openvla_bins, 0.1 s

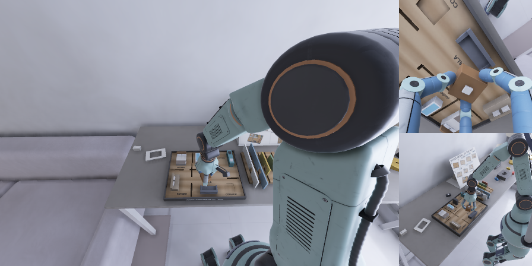R 32 203 640, -2 71 70, -92 26 -28, 41, tips 0 -24 146, 27 16 146, -26 16 146. Base. Camera 692, 0 -72 -69

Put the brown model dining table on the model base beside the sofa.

147 131 127 126 137 137 47 128 128 128 128 128 128 128 128 128 128 128 128
